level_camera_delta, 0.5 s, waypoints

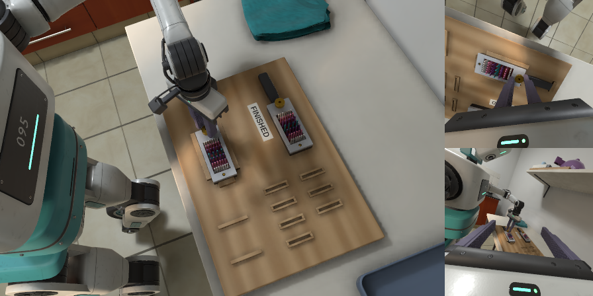R -194 518 -24, 19 7 98, 95 -27 -17, 128. L -113 777 418, 0 100 1, -75 -1 66, 27. Camera 849, -9 90 42, 100 10 0

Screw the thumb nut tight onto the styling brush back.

R500500500500500500500 L500500500500376499500
